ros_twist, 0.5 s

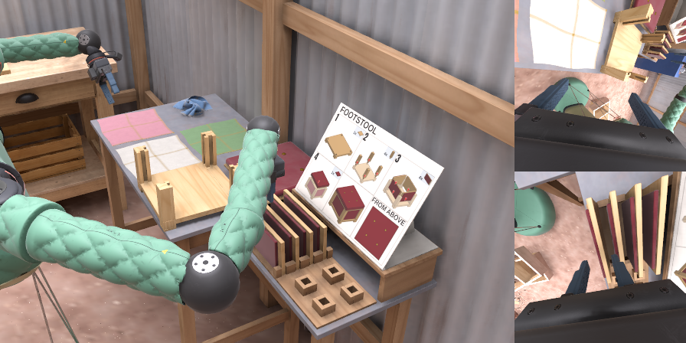R 725 -312 200, 0 0 -100, 100 -1 0, 41. L 550 437 251, 13 -64 -76, -1 -77 64, 110. Base. Camera 69 -1431 1103, 42 74 -53, 87 -49 1

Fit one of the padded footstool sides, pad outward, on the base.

right_twist: {linear: {x: 0.000, y: 0.002, z: -0.092}, angular: {x: 0.01, y: -0.01, z: 0.00}}
right_gripper: {position: 0.030}
left_twist: {linear: {x: 0.000, y: 0.000, z: 0.000}, angular: {x: 0.00, y: 0.00, z: 0.00}}
left_gripper: {position: 0.110}
cmd_vel: {linear: {x: 0.000, y: 0.000}, angular: {z: 0.000}}
